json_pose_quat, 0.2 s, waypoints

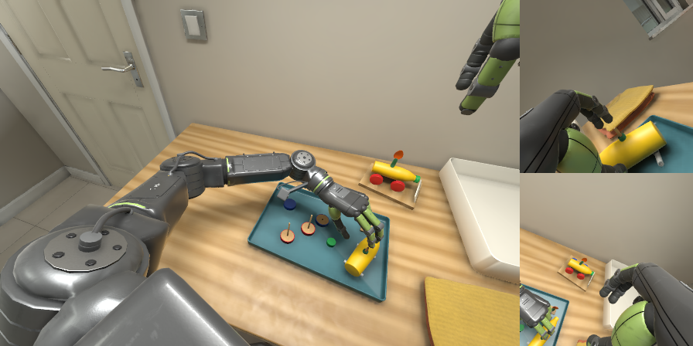R 425 7 1245, 0 0 -100, 100 0 0, 50, tips 14 14 124, 24 79 125, 6 79 125, -10 40 66, -21 39 60. L 443 28 876, -10 -62 -78, 13 77 -63, 55, tips 15 -12 124, 24 -81 126, 6 -82 125, -10 -40 66, -22 -39 59. Base. Camera 88 51 1348, 57 44 -69, 61 -79 0
{"right": {"position": [0.425, 0.007, 1.245], "rotation": [0.000, 0.707, 0.707, -0.001], "gripper": 0.050, "thumb": [0.014, 0.014, 0.124], "index": [0.024, 0.079, 0.125], "middle": [0.006, 0.079, 0.125], "ring": [-0.010, 0.040, 0.066], "little": [-0.021, 0.039, 0.060]}, "left": {"position": [0.443, 0.028, 0.876], "rotation": [0.026, -0.079, -0.940, 0.331], "gripper": 0.055, "thumb": [0.015, -0.012, 0.124], "index": [0.024, -0.081, 0.126], "middle": [0.006, -0.082, 0.125], "ring": [-0.010, -0.040, 0.066], "little": [-0.022, -0.039, 0.059]}, "base": [0.000, 0.000, 0.000]}

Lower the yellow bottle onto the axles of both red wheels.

{"right": {"position": [0.426, 0.007, 1.245], "thumb": [0.015, 0.014, 0.124]}, "left": {"position": [0.444, 0.022, 0.865], "gripper": 0.054}}
